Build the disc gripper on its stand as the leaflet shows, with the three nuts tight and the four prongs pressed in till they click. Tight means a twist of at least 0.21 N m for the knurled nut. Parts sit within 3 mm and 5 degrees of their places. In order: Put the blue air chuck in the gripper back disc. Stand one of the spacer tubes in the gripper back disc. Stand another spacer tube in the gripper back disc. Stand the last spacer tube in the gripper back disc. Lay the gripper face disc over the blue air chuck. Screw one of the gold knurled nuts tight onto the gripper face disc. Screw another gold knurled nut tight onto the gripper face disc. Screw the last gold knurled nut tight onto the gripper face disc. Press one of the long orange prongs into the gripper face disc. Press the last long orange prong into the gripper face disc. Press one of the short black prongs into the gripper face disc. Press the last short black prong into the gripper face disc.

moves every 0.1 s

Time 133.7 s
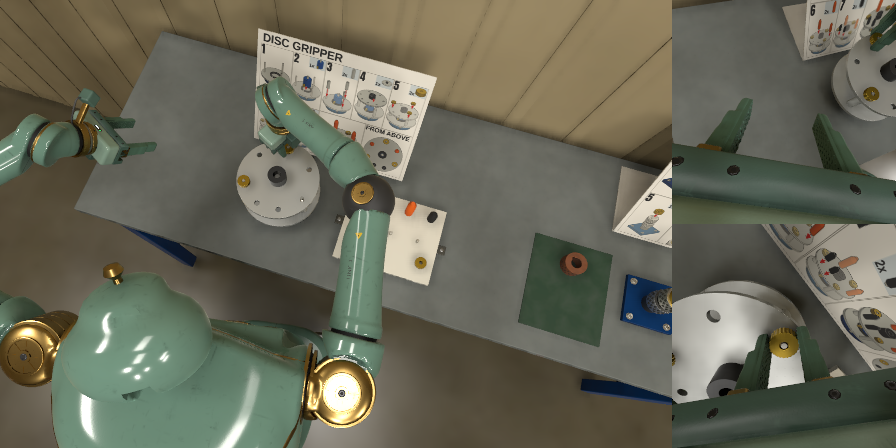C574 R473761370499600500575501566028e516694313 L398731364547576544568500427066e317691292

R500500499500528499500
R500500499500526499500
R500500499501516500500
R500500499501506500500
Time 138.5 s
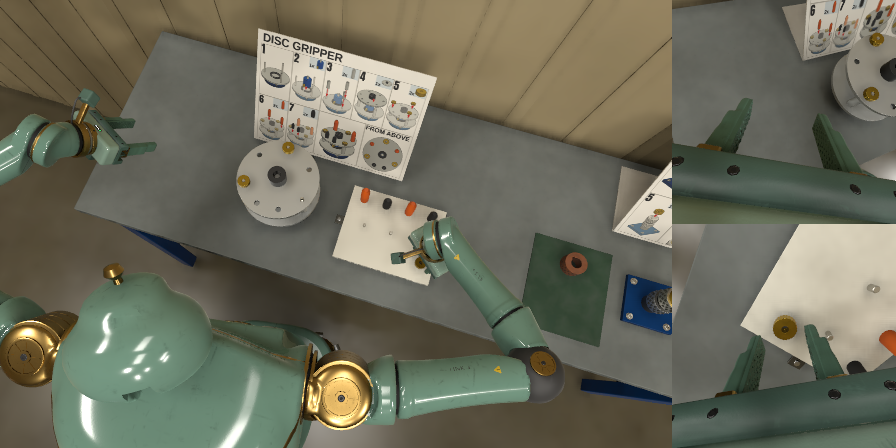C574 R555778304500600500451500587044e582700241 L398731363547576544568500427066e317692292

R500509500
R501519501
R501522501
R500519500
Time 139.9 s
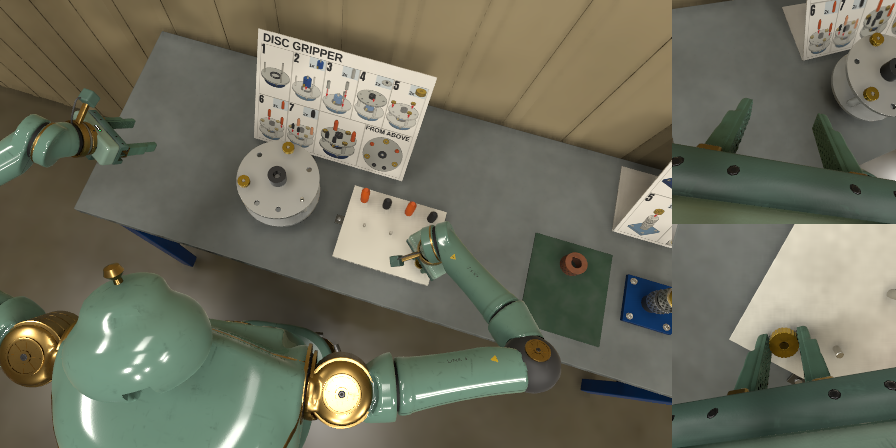C574 R556788305499600500451499587029e581701244 L398731363547576544568500427066e317692292

R492485503499496500500
R482482509500491500500
R472481514500485500500
R467481516500482500500
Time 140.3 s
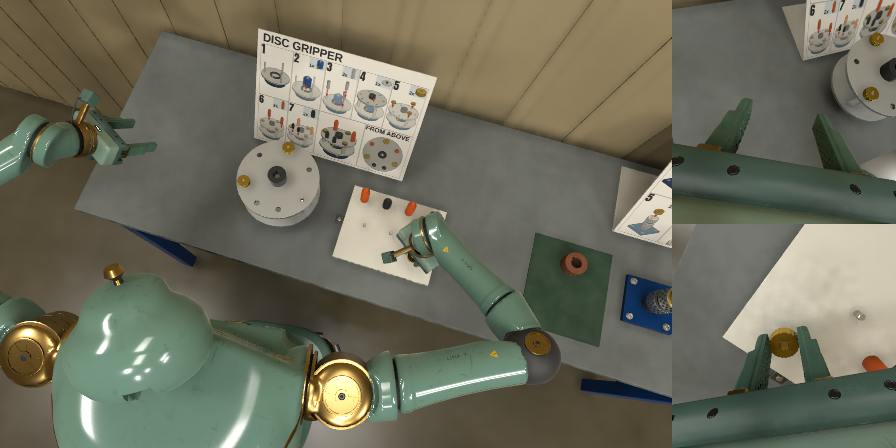C574 R548781308500600500439500579029e581699249 L398731363547576544568500427066e317692292

R466481516500482500500
R466481516500482500500
R466481516500482501500
R466481516500482501500
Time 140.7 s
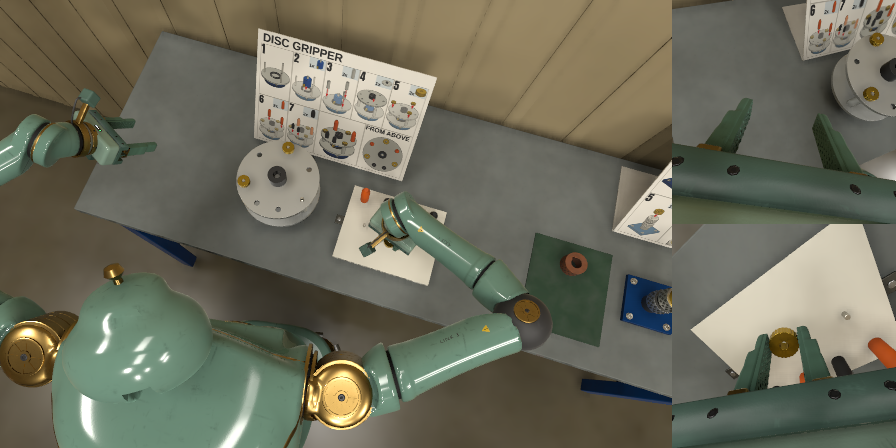C574 R533773316500600500420500560029e577696263 L398731363547576544568500427066e317691292

R465481516500482500500
R465481516500482500500
R466482516500482501500
R466483517500482501500
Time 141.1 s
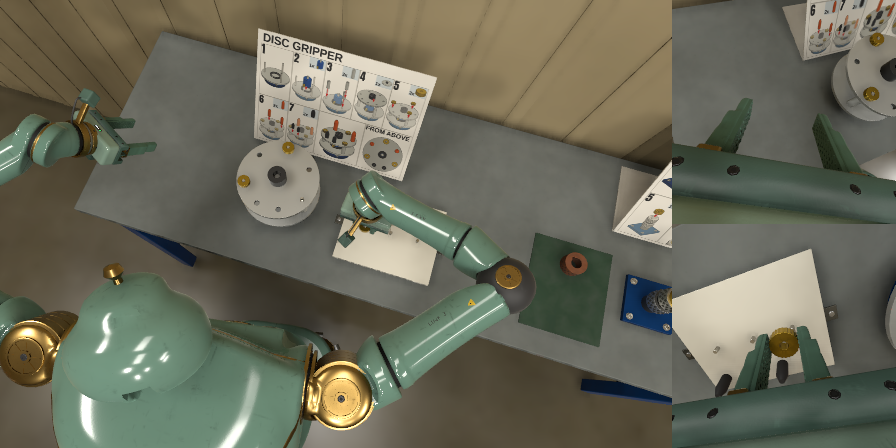C574 R518765323500600499406500535029e570691277 L398731363547576544568500427066e317691292

R465485517500482501500
R464486517500482500500
R464487517501482500500
R464488518501482501500
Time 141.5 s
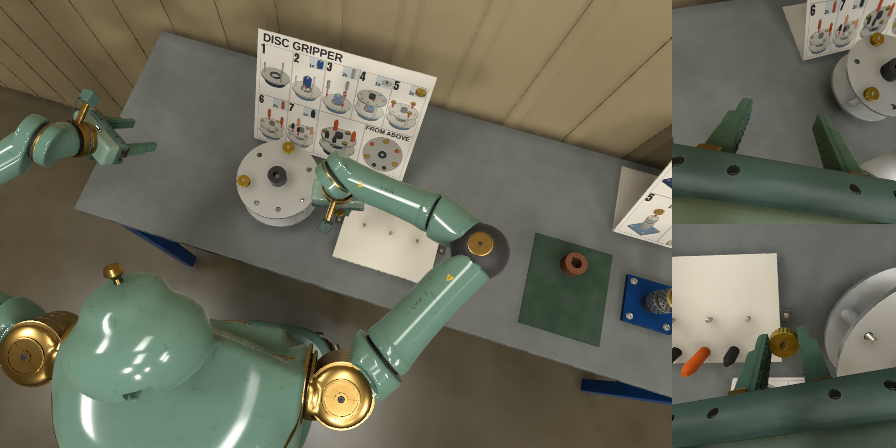C574 R502758331500600499400500507029e559686290 L398731363547576544568500427066e317691292

R464490517500482501500
R464490517500482501500
R465491517500483500500
R473493513501487500500
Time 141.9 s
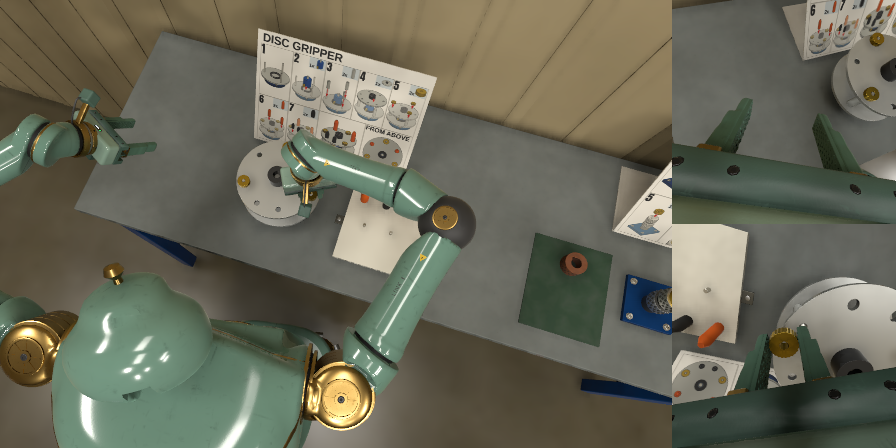C574 R486754339500600499402499480029e545684300 L398731363547576544568500427066e317691292

R482495508501492501500
R492497503500496501500
hold
R500499500
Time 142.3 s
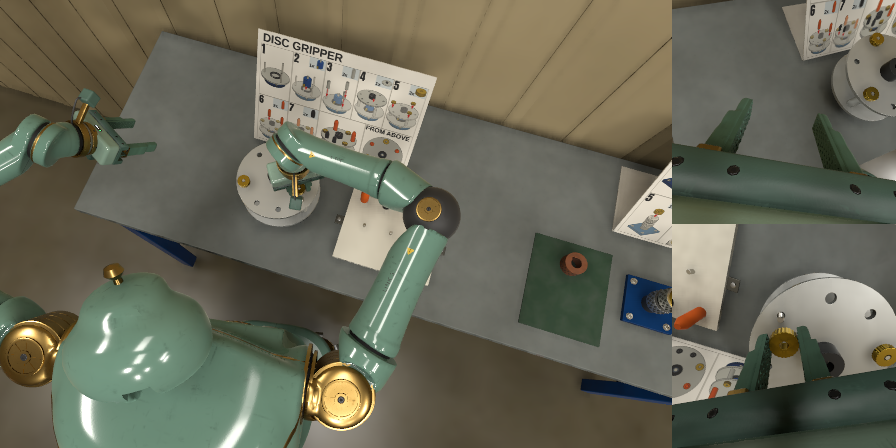C574 R481753341499600499404499472029e541683303 L399731363547576544568500427066e317692292

hold
R501500499
R502502495
R502504492
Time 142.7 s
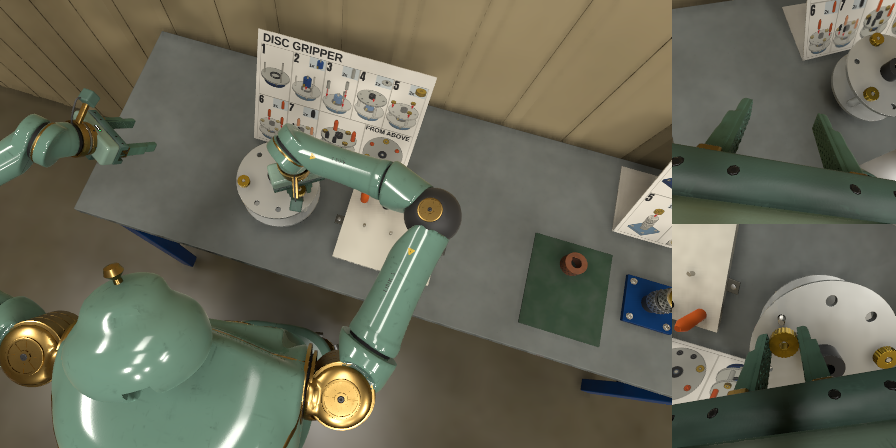C574 R481754340499600499404499473029e541683302 L398731363547576544568500427066e317692292

R502506492
R502507494
R501506496
R500505498
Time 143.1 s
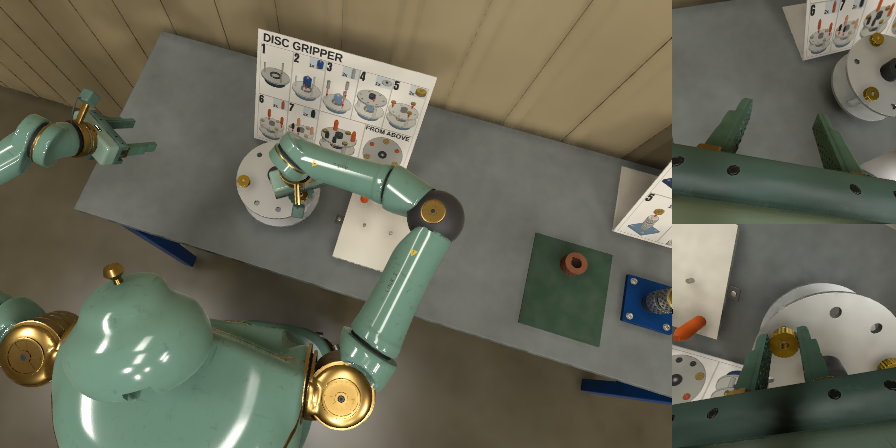C574 R482757338499600499404499472029e542685302 L398731363547576544568500427066e317692292

R500506499
R500507499
R500507500
R500506500
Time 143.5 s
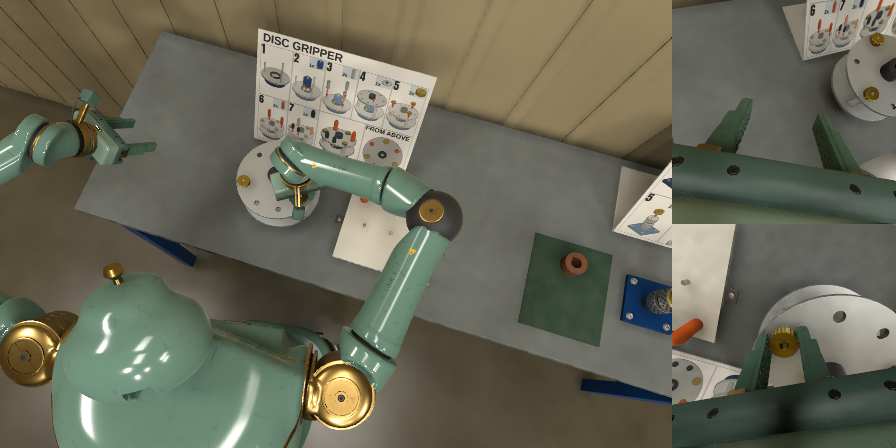C574 R482760338499600499404499473029e542687302 L398731363547576544568500427066e317692292

R500504500
hold
hold
R500502500501522500500
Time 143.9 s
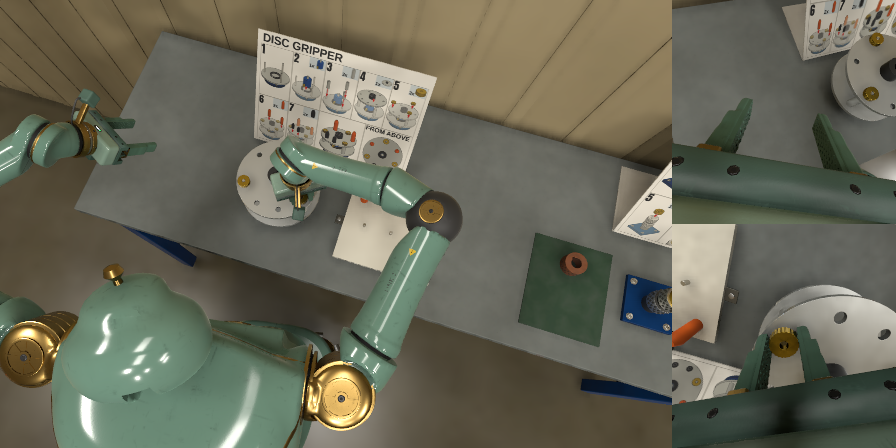C574 R482760338499600499403499477029e542687302 L398731363547576544568500427066e317692292

R500502500501545499500
R500502500500553499500
R500502500500554499500
R500502499500554500500
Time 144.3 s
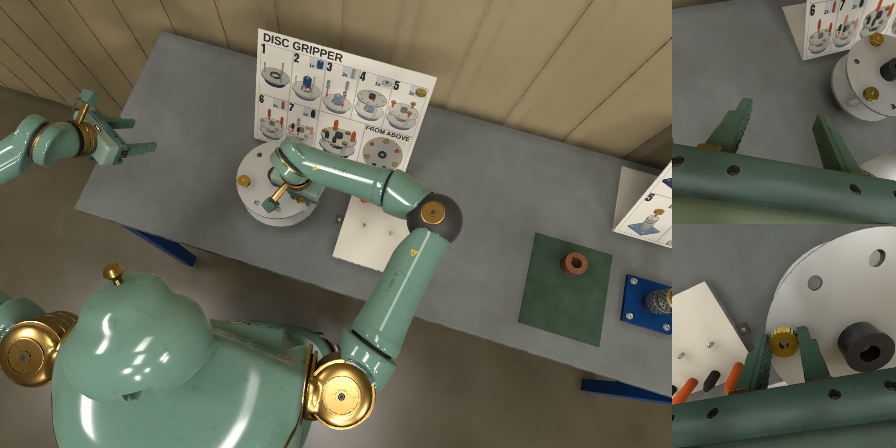C574 R482760338499600499415500553028e543690303 L398731363547576544568500427066e317692292

R500502499501554499500
R499502499500554499500
R499502500500554500500
R499502500500554500500
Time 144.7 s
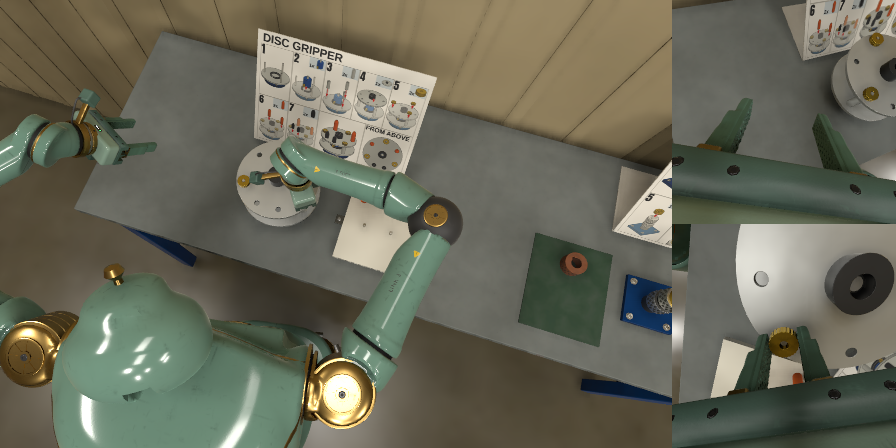C574 R482760338499600499481500598028e544693302 L399731363547576544568500427066e317692292

R499502500500554499500
R499502500500554499500
R499502500500554500500
R499501500500554500500
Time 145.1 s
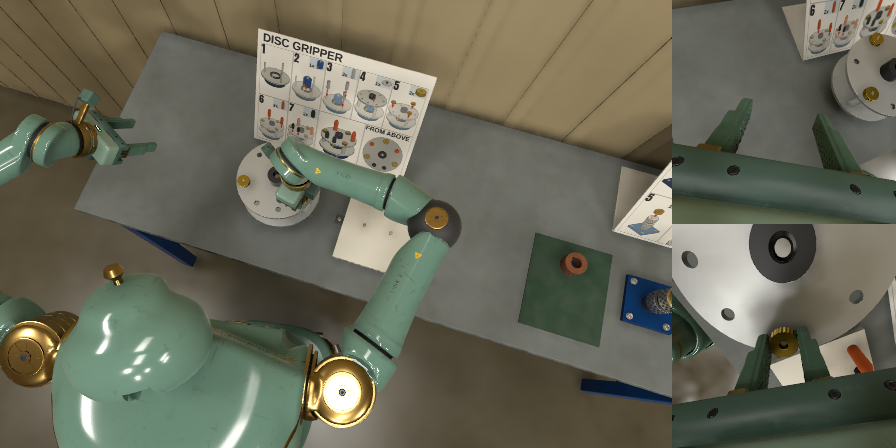C574 R482760338499600499559501581028e545697302 L399731363547576544568500427066e317692292

R499501500500554499500
R499501500500554499500
R499501500501554500500
R499501500501554500500
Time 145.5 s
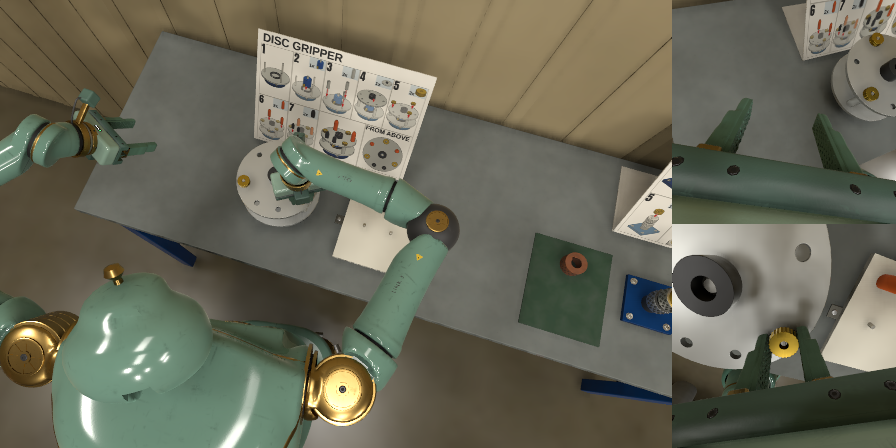C574 R482760338499600499599501512028e545702302 L399731363547576544568500427066e317692292

R499501500501554499500
R499501500500554499500
R499501500500554499500
R499501500500555499500
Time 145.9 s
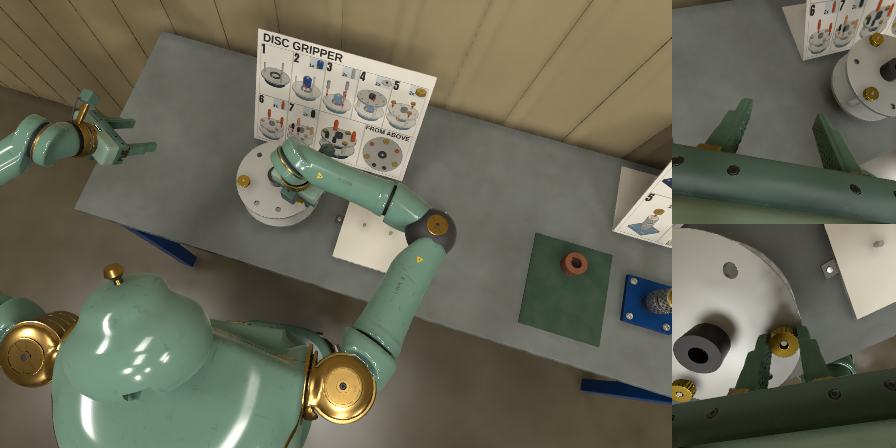C574 R482761338499600499577500436028e545707302 L399731363547576544568500427066e317692292

R499501500500554499500
R498501500500554499500
R498500500500554499500
R498500500500554500500
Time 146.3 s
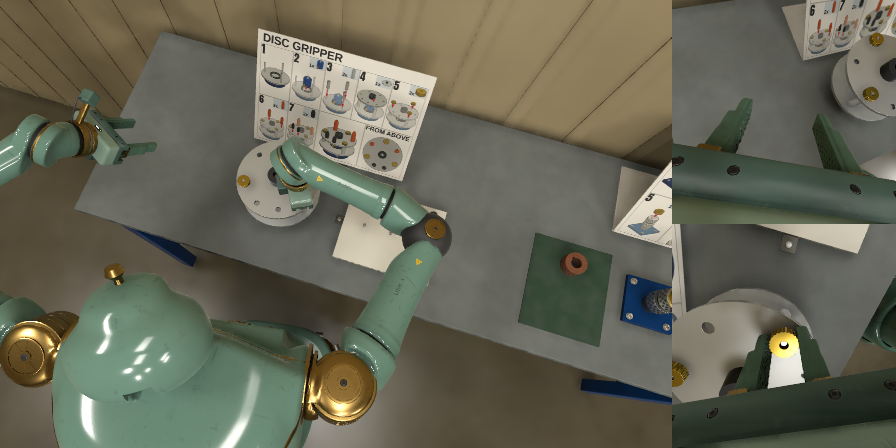C574 R482761338500600500505500400028e544713301 L399731363547576544568500427066e317692292

R498500500500554500500
R498500500500554500500
R498500500500550500500
R498500500500532500500
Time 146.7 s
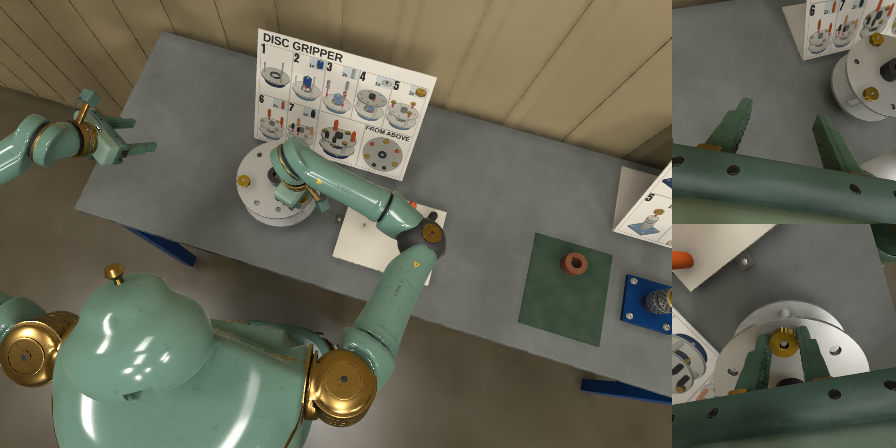C574 R482761338500600499436499423028e543719301 L399731363547576544568500427066e317692292

hold
hold
hold
R498500500500500500510
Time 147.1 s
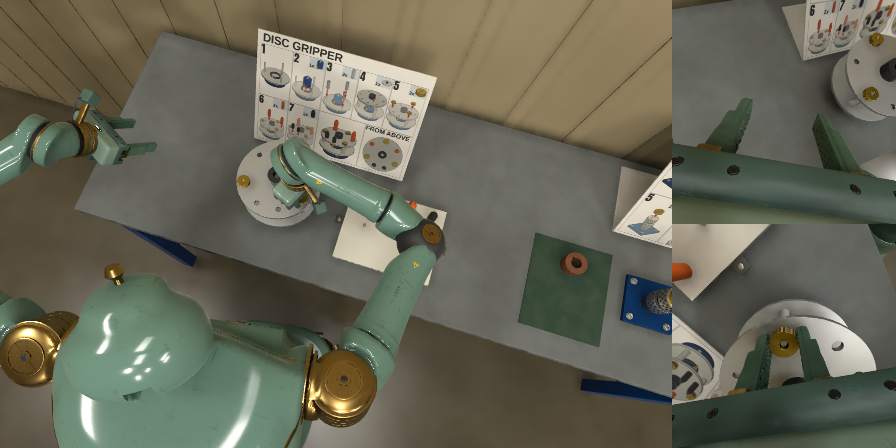C574 R482761338500600499433499426031e543719300 L399731363547576544568500427066e317692292

hold
hold
hold
R501499499500488501500
